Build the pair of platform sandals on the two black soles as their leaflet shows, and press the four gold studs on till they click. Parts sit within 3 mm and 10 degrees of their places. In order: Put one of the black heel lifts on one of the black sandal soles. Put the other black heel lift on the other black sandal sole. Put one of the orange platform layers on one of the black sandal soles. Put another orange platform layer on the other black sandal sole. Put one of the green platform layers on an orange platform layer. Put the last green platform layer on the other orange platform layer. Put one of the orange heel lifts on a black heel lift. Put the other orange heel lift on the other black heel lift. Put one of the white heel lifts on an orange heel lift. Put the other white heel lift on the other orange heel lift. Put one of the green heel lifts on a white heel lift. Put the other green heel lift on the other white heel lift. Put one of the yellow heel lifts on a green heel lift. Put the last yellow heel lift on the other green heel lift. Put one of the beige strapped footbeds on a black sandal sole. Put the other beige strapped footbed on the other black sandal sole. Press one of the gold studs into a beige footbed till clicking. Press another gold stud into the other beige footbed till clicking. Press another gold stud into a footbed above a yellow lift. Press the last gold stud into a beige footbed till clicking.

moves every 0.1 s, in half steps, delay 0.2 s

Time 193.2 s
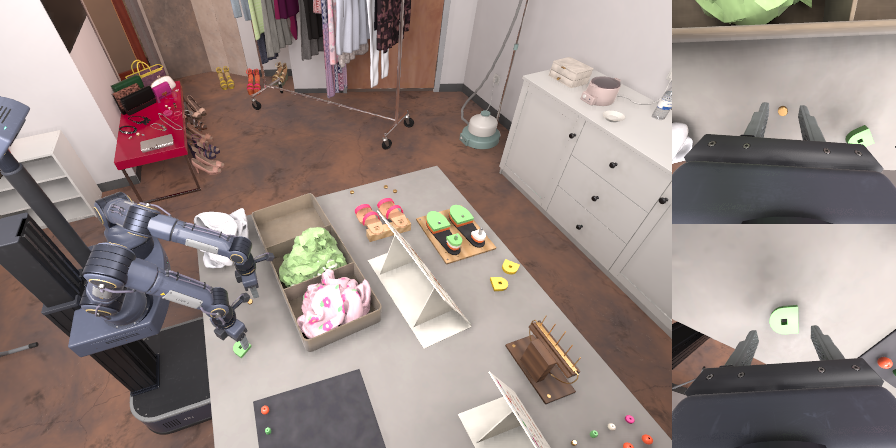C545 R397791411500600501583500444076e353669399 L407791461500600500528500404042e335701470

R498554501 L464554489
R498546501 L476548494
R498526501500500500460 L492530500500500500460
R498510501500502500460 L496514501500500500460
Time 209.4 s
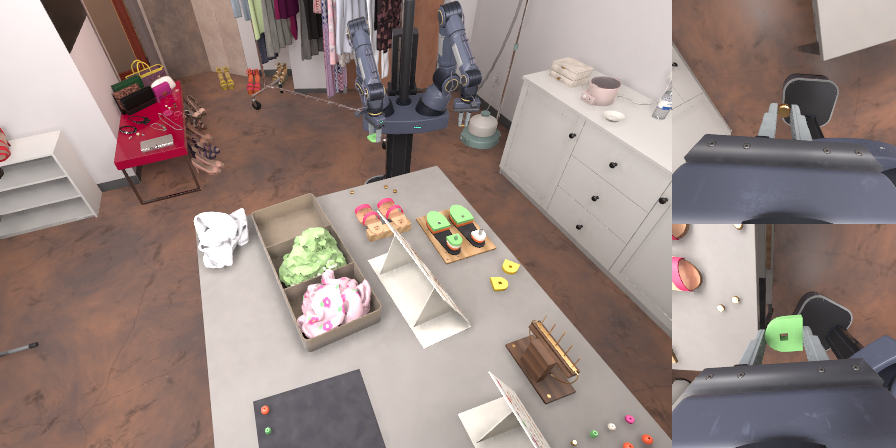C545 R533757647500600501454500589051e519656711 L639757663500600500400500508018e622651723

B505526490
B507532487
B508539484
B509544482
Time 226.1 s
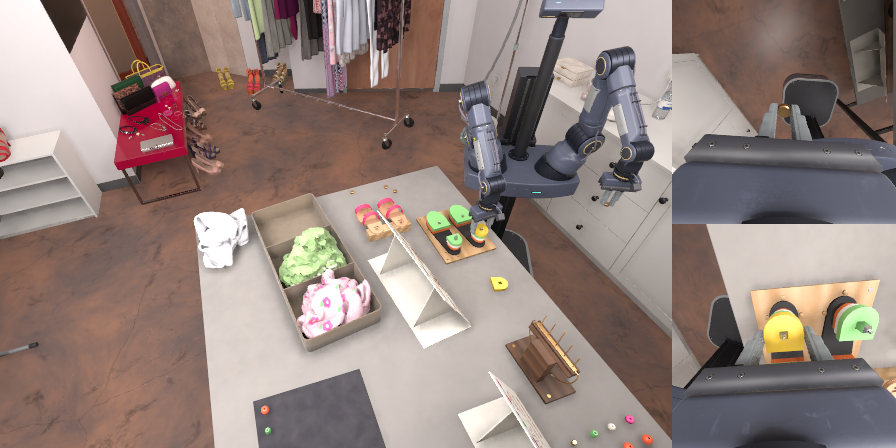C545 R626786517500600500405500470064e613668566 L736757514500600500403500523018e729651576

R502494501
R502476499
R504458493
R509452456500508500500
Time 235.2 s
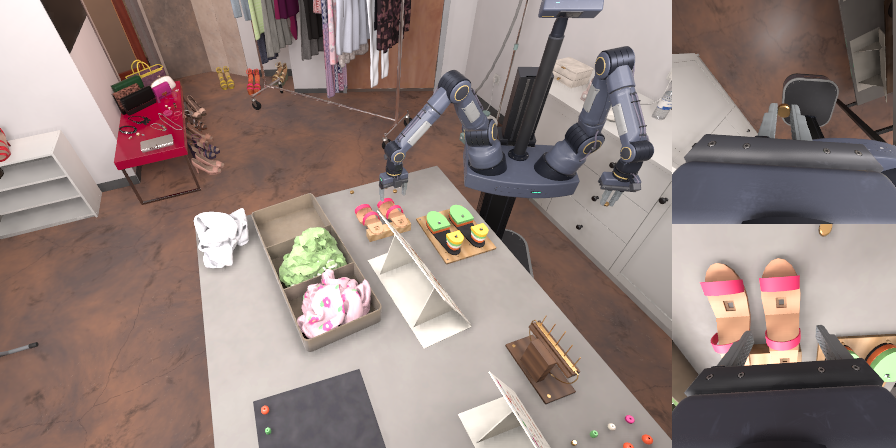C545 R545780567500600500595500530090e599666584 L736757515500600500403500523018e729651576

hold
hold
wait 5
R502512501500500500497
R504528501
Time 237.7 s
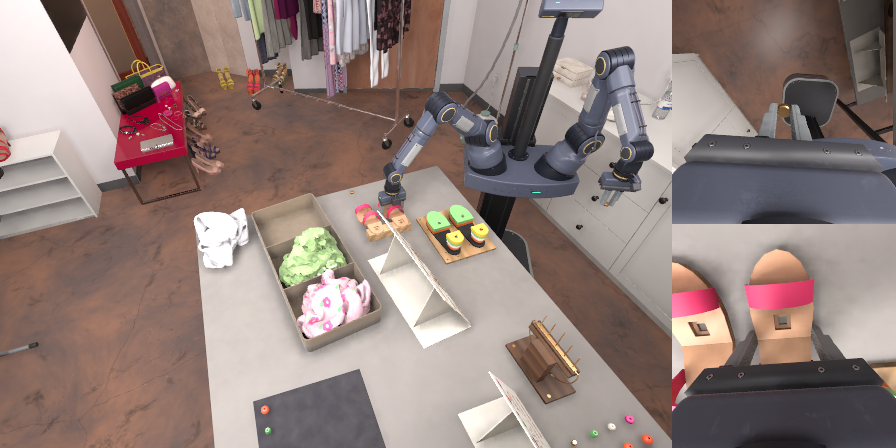C545 R545805567501600500596499529077e587681575 L736757515500600500403500523018e729651576

R501480502500500500490
R500460500
R502430499
R506408500
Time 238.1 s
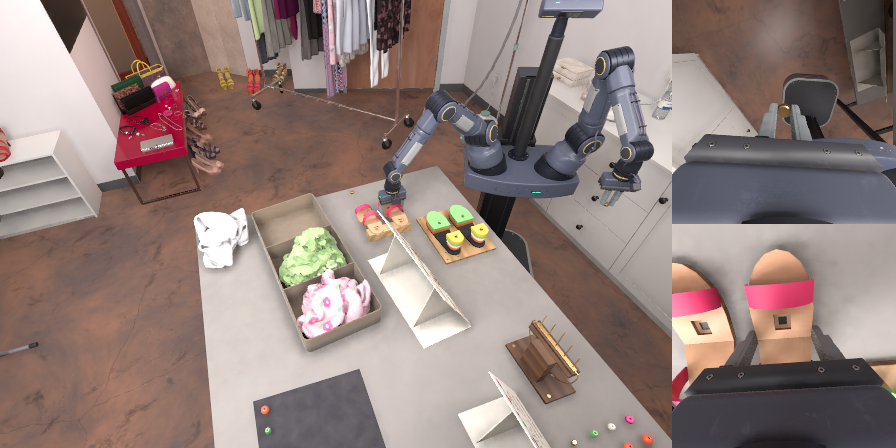C545 R545803567501600500596499529077e587680575 L736757515500600500403500523018e729651576

R517396493
R532400481
R560426461
R584450444
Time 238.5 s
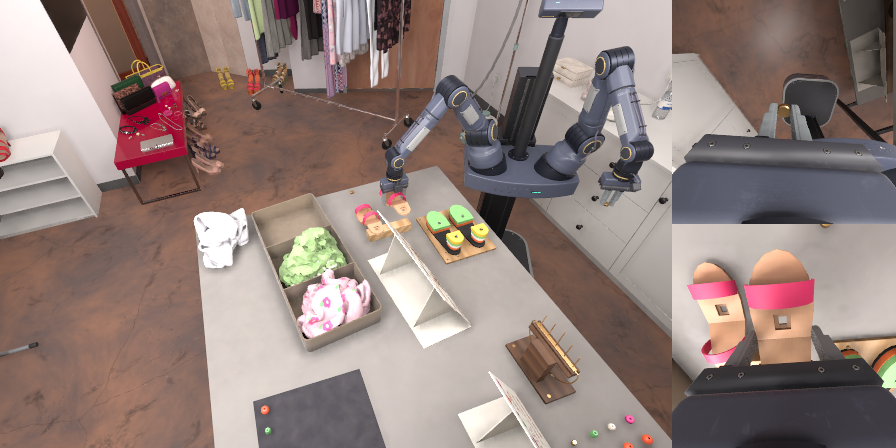C545 R546786566500600500596500529077e596669581 L736757515500600500403500523018e729651576

R598472433
R599484431
R601492430
R600498433
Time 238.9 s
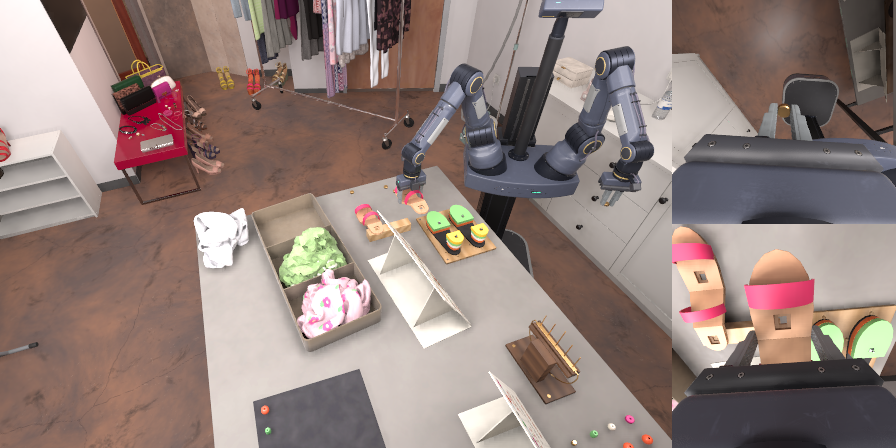C545 R564774553500600500596500529077e608661584 L736757514500600500403500523018e728651576

R602502432
R594508436
R575526450
R548542470
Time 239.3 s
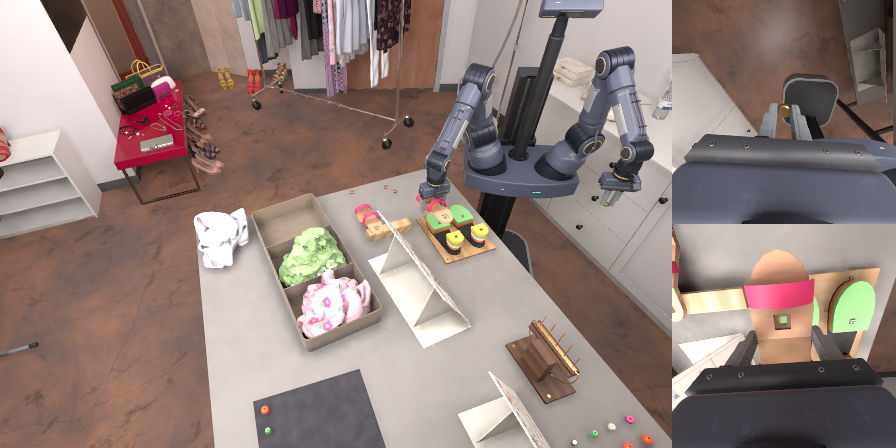C545 R584775539500600500596500529077e617658580 L736757514500600500403500523018e729651576

R523542485
R507530496
R501516502
hold
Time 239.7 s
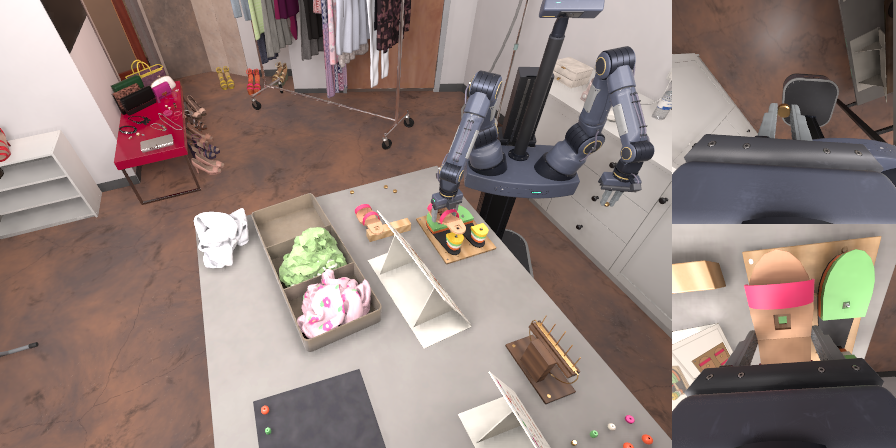C545 R593782532501600501596499529077e621661571 L736757514500600500403500523018e729651576

hold
hold
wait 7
R500508500
R500518500499500502500
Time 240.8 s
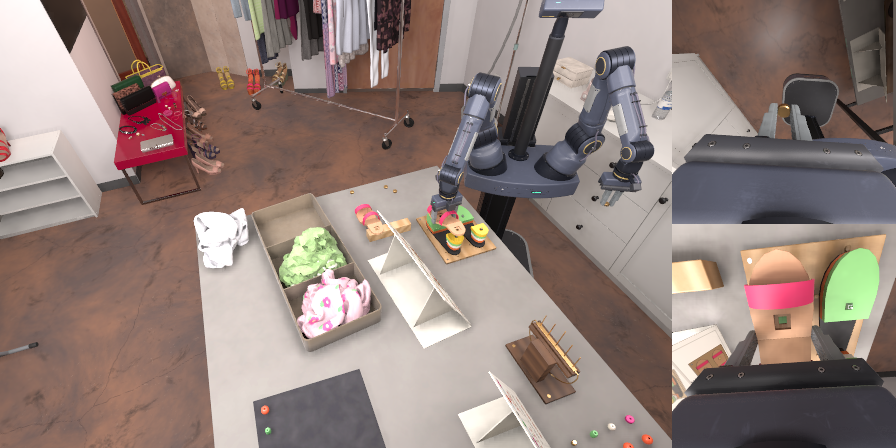C545 R593784532501600500596499529077e621662570 L736757514500600500403500523018e729651576

R501526502
R501526502
R501522502
R501516502
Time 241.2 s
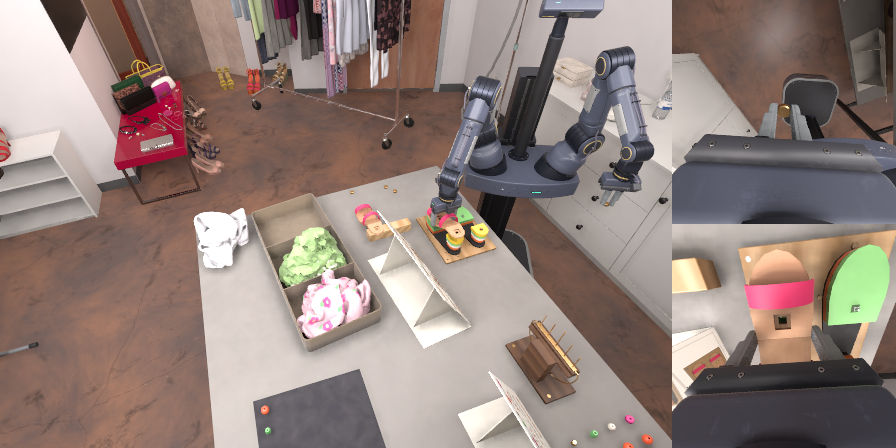C545 R593788532500600500596501529077e620664567 L736757514500600500403500523018e729651576

R501512502
R501510502
R501506502
hold
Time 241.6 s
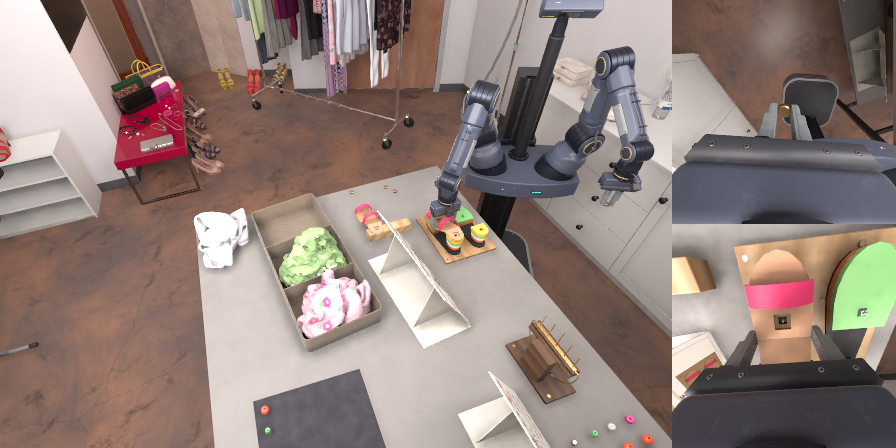C545 R593792532500600500596500529077e619666564 L736757514500600500403500523018e729651576

R501500502
hold
R501500502500500500515
hold
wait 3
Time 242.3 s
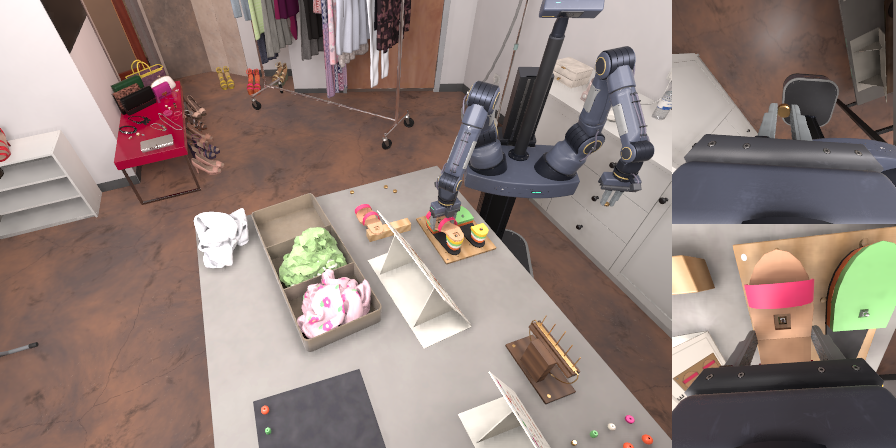C545 R593793532500600500596500529077e619667564 L736757514500600500403500523018e729651576

hold
R501494502
R501476502e500488516
R501452502e505476534
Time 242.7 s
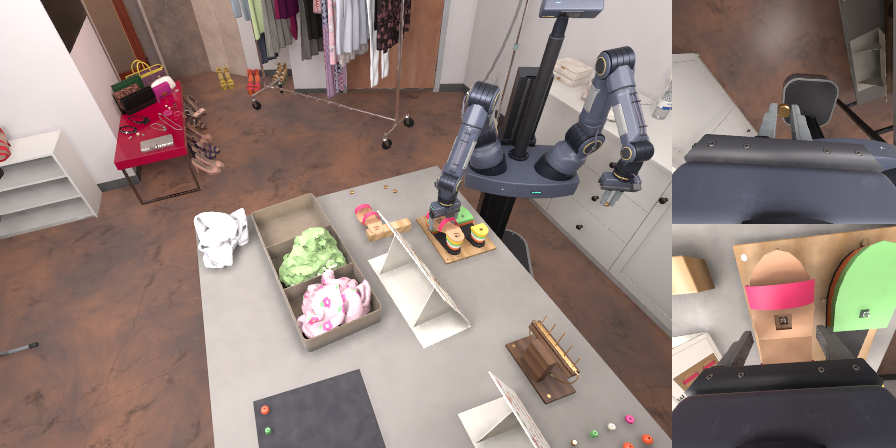C545 R593793532500600500596500529092e618667564 L736757514500600500403500523018e729651576

R502416501
R495390504
R463398515
R423426528502500499504
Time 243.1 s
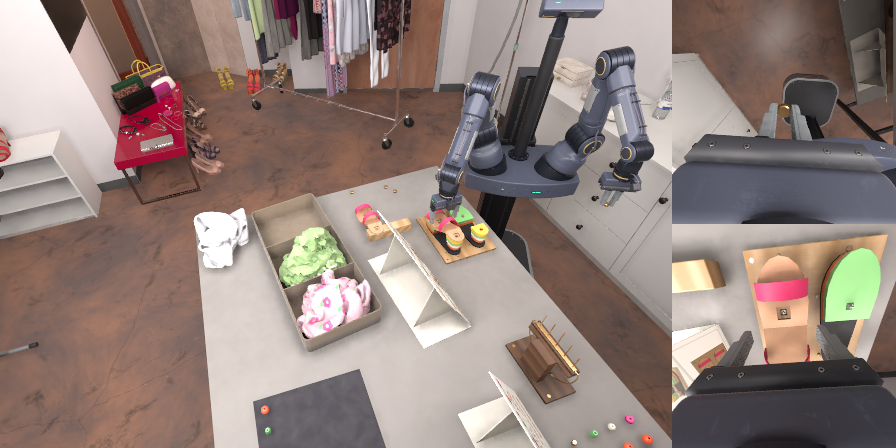C545 R592780532500600499596500529092e620662571 L736757514500600500403500523018e729651576

R393464540
R379488544
R375500545
R374506547
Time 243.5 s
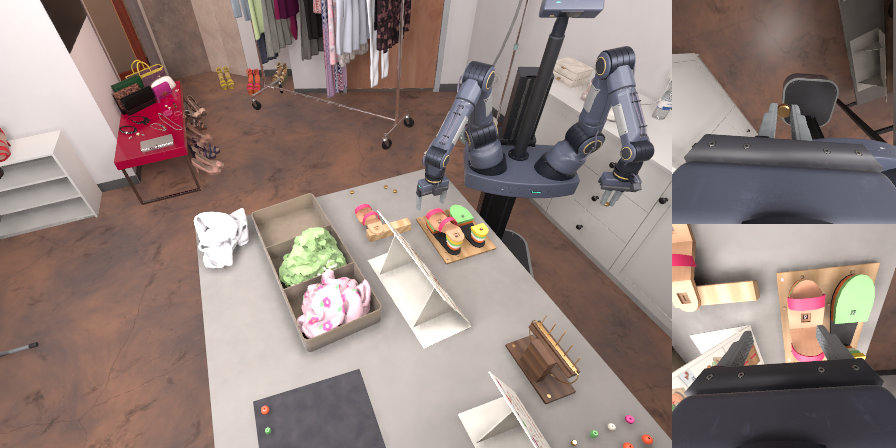C545 R576767538500600500596500529094e617657582 L736757514500600500403500523018e729651576

R376518547
R378528546
R381534543
R383534543
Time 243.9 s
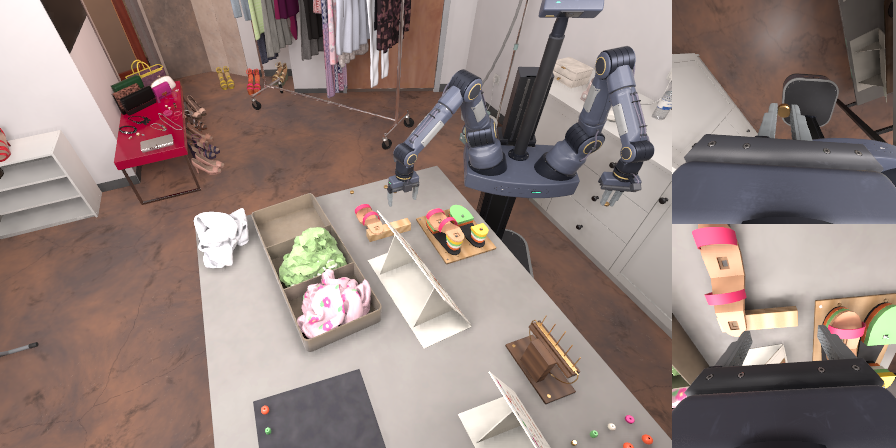C545 R552769547500600500596500529096e606663579 L736757515500600500403500523018e729651576

R391532541
R408528534
R436520524
R463510515
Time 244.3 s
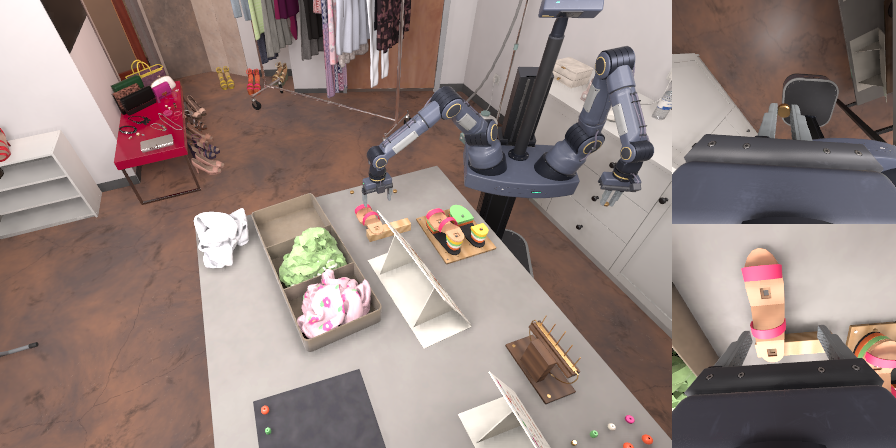C545 R525777557501600500596499529096e591676575 L736757515500600500403500523018e729651576

R486502508
hold
hold
R502498499
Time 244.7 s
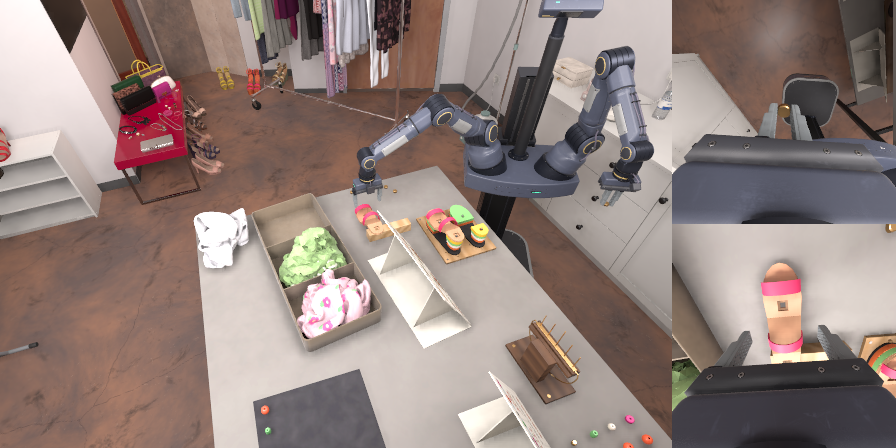C545 R518780560500600500596500529096e584683575 L736757515500600500403500523018e729651576

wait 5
R504496501
hold
hold
hold
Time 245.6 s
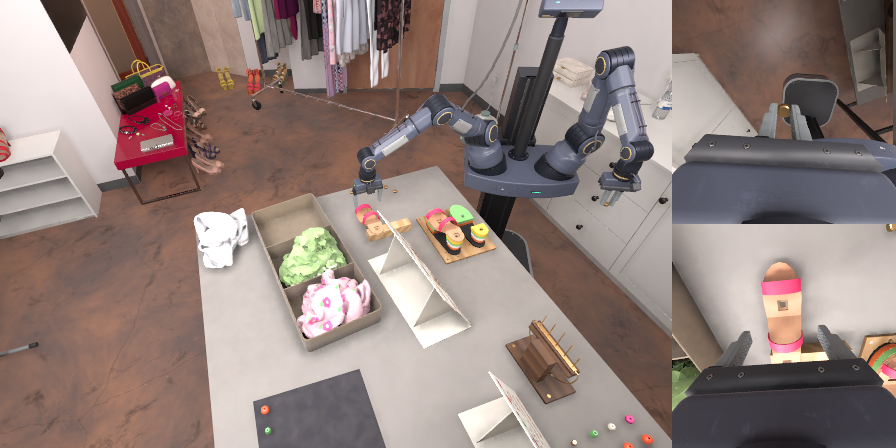C545 R518780559500600500596500529096e585683574 L736757515500600500403500523018e729651576

R504512499
R505530496
R504548499
R502556501
R502562501
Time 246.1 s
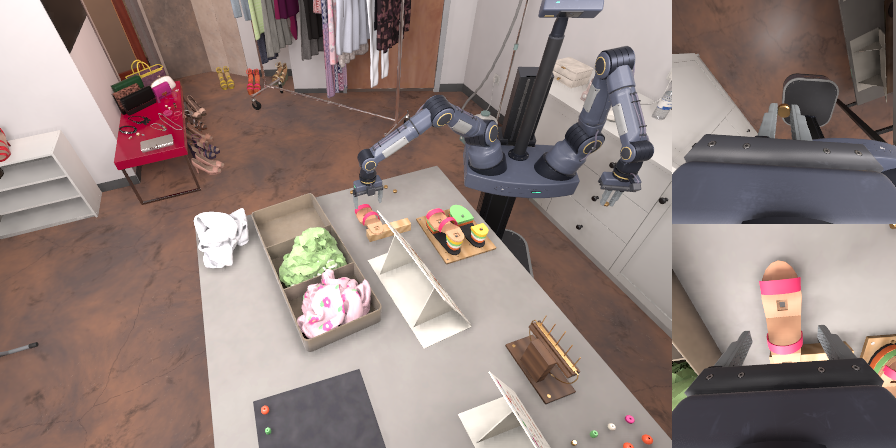C545 R518783559500600500596500529096e584684574 L736757515500600500403500523018e729651576

R502562501
R502558501
R501548502
R502536499
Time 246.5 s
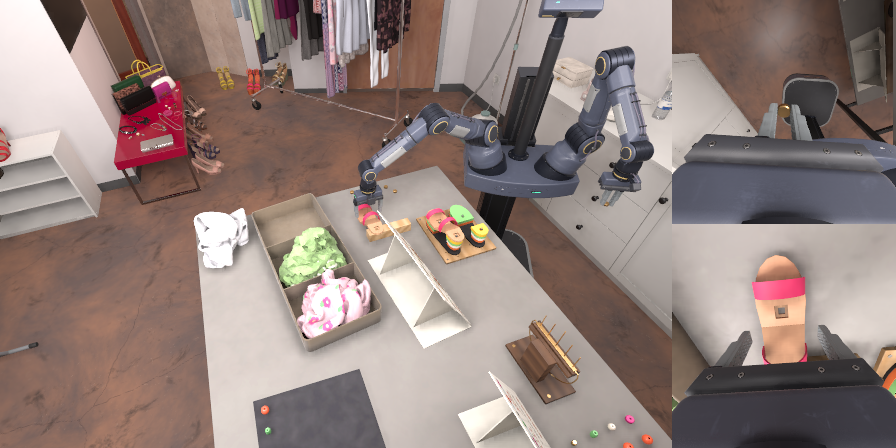C545 R518796559500600500596500529096e580691571 L736757515500600500403500523018e729651576

R502522501500500500460
R502510501500500500460
R501500502498500501460
hold
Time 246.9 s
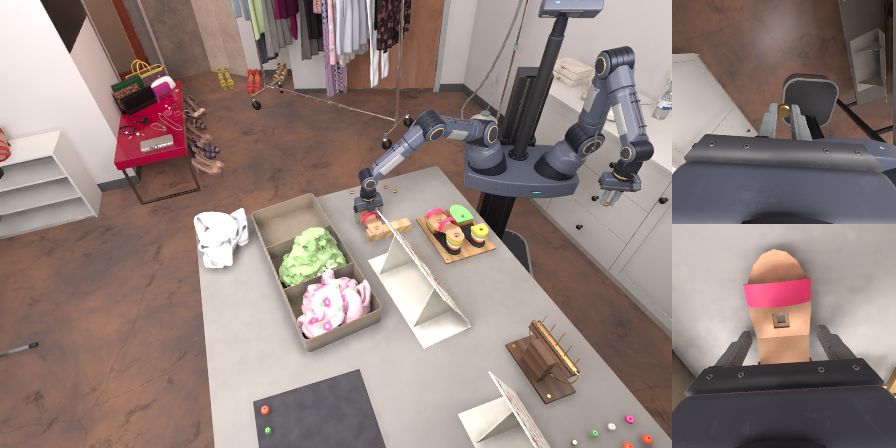C545 R518804559500600500596499529096e578696570 L736757515500600500403500523018e729651576

R502496501500500500460
R504498501500500500490
R502496501500500500490
R502480501500500500490
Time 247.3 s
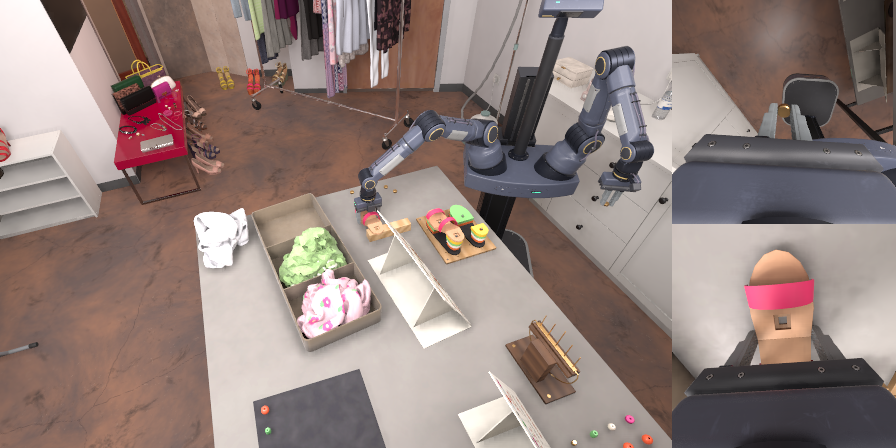C545 R518805559500600500596500529077e578696570 L736757515500600500403500523018e729651576

R506460500
R530436496
R558420492
R580414488
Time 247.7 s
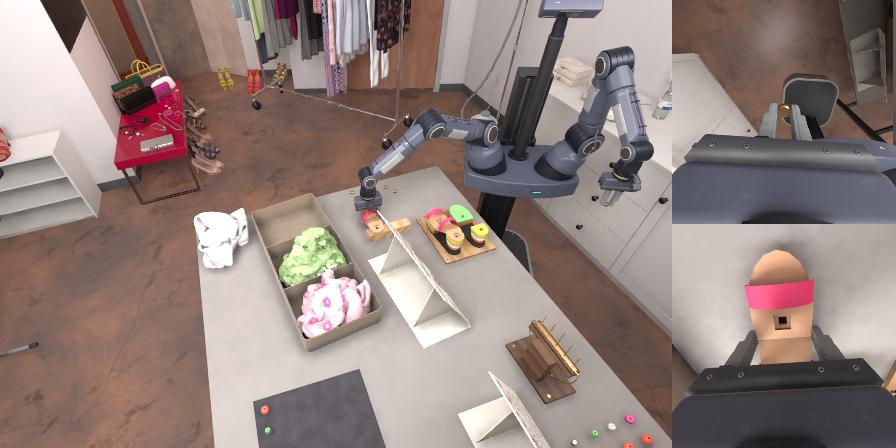C545 R518803559500600500596500529077e579694571 L736757514500600500403500523018e729651576

R591416485
R595418484
R600418485
R602426486
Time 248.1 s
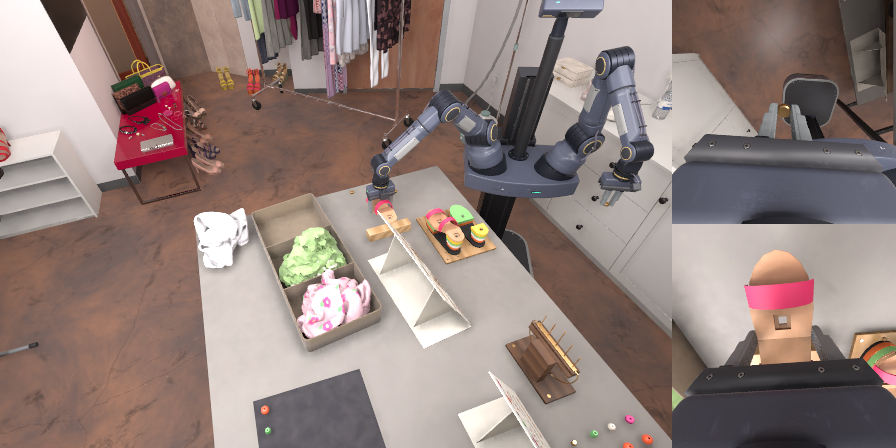C545 R533785556500600500596500529077e592676573 L736757515500600500403500523018e729651576

R605438483
R615456481
R623474480
R623488480
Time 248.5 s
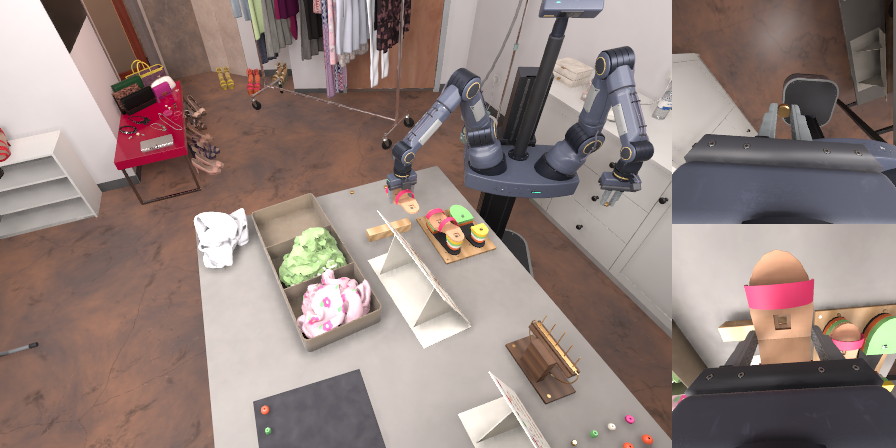C545 R554770552500600500596500529077e607662582 L736757515500600500403500523018e729651576

R621496481
R623498480e528484534
R625498480
R623498480
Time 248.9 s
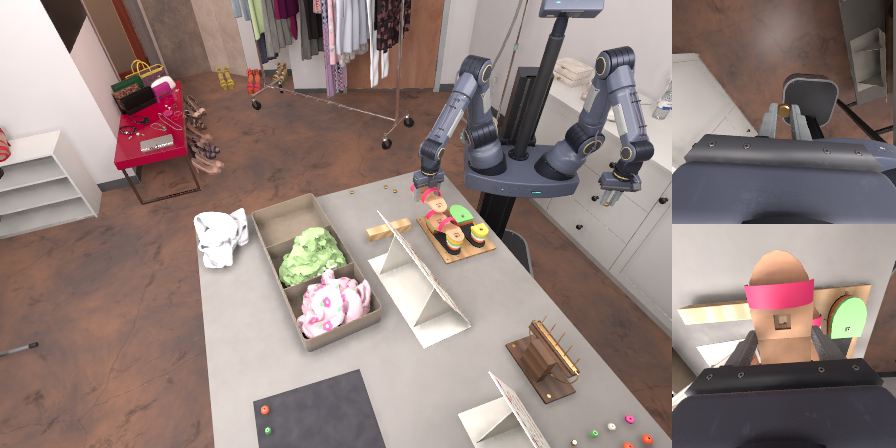C545 R576766548500600500596500529077e618655591 L736757515500600500403500523018e728651576

R625500480
R616516482
R601538484
R562562491
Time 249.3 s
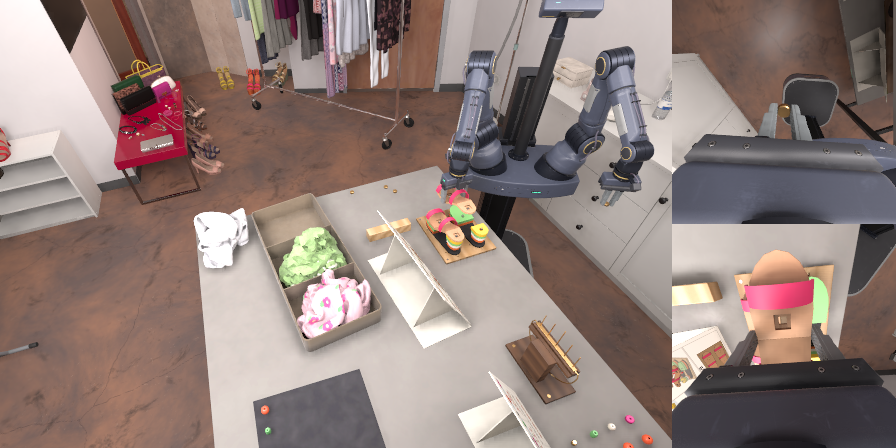C545 R605767543500600500596500529077e624652595 L736757515500600500403500523018e729651576

R522572498
R501562502
R497538503
R499516502
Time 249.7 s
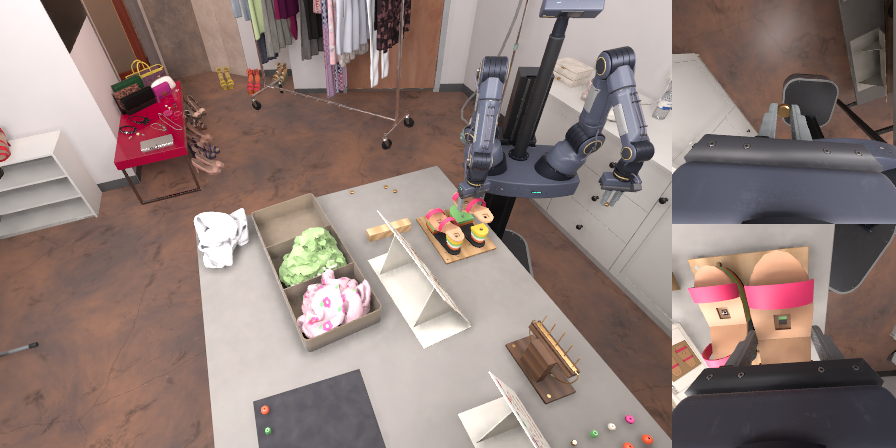C545 R620778540500600501596500529077e631655582 L736757514500600500403500523018e729651576

R501504502
hold
hold
hold
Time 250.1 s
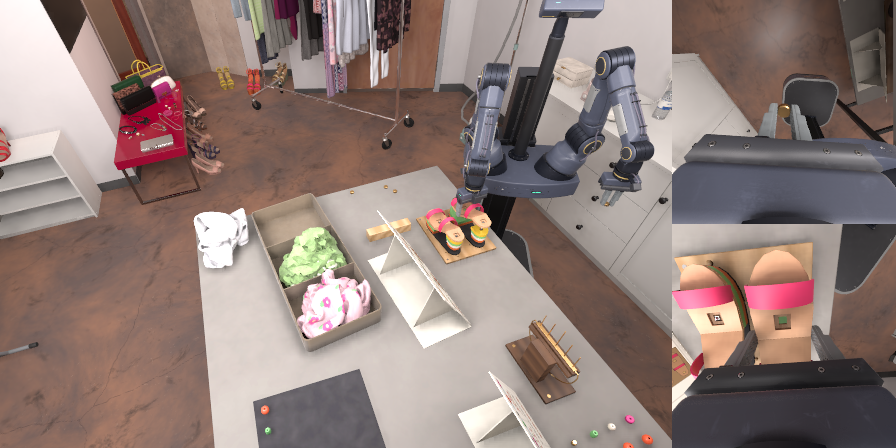C545 R619784540500600500596500529077e630657577 L736757515500600500403500523018e729651576

hold
R499500502
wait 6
R501508502
R501518502
R501524502500498500500
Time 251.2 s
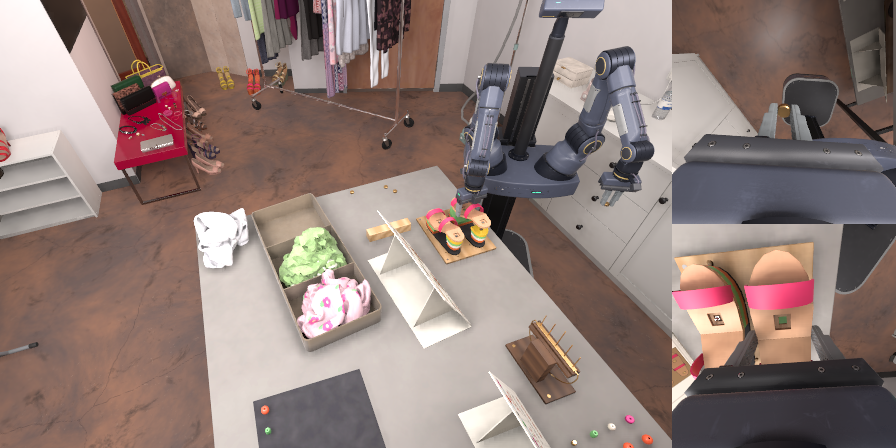C545 R619784540500600500596500529077e630657577 L736757514500600500403500523018e729651576

R501524502
R501522502
R501516502
R501512502
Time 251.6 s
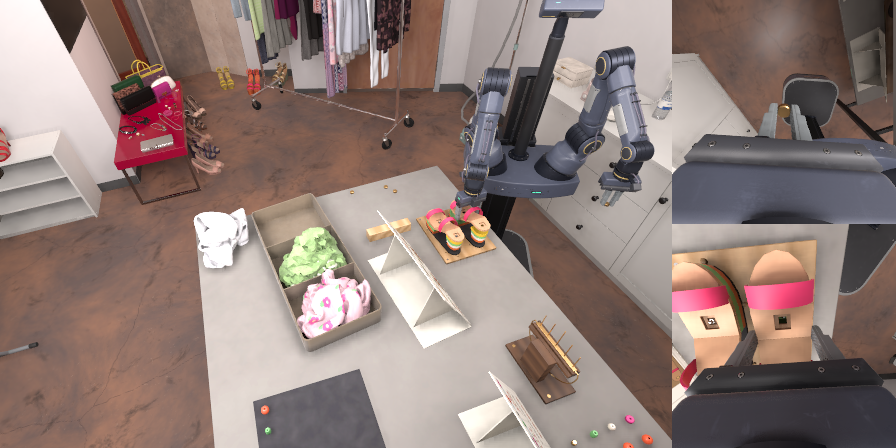C545 R619788540500600500595500530077e630659572 L736757514500600500403500523018e729651576

R501510502
R501506502
hold
hold
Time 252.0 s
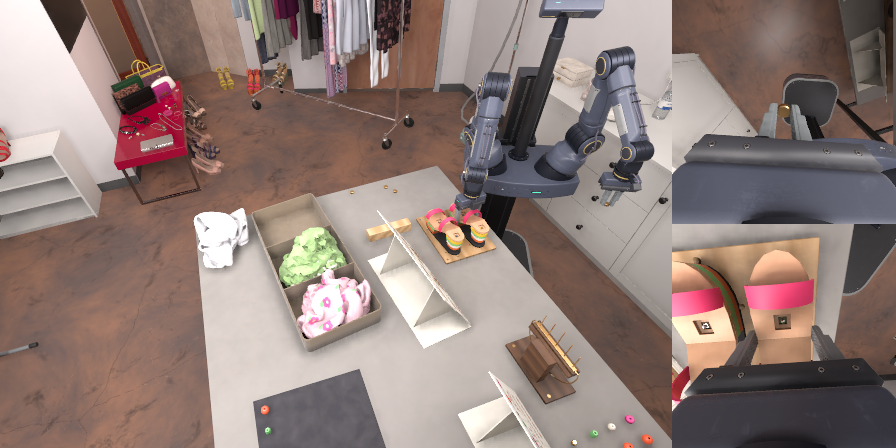C545 R619792540500600500595500530077e629661569 L736757514500600500403500523018e729651576

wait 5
R501500502500500500515
hold
hold
hold
hold
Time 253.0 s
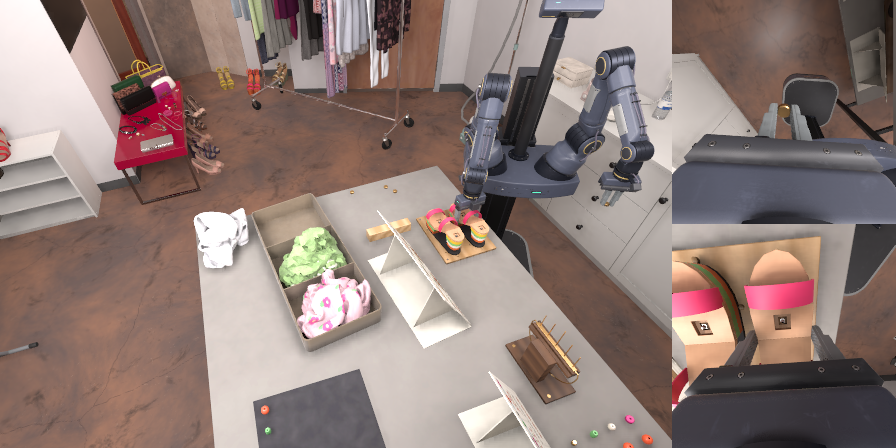C545 R619793540500600500595500530077e629661568 L736757514500600500403500523018e729651576

hold
R501488502
R501468502
R501436502
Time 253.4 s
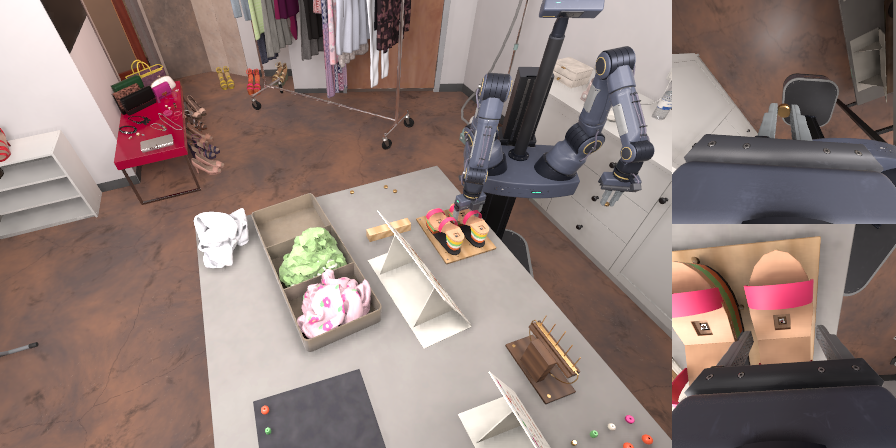C545 R619793541500600500595500530092e629661568 L736757514500600500403500523018e729651576

R501402502e504456598
R483392513501506502500e486460616
R449414535501514502500
R417442554500522500460
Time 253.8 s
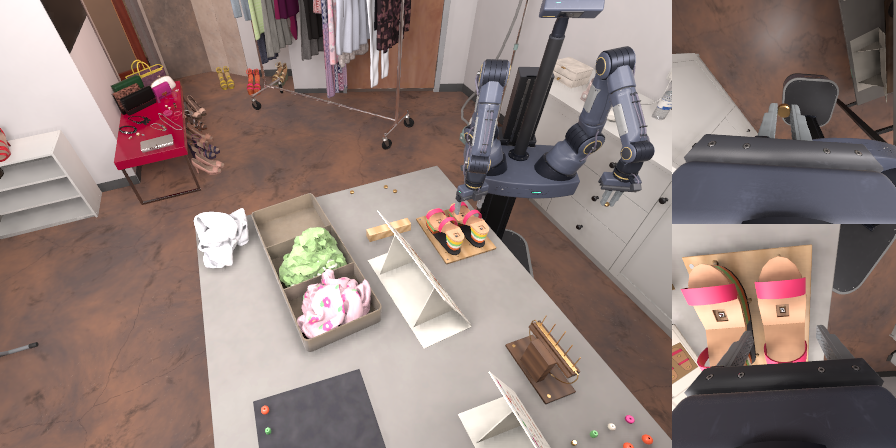C545 R619777541500600500595500530092e630655581 L736757515500600500403500523018e729651576

R398474568500528500460
R390492574500530500460
R390500574502530501500
R390504574502532501460
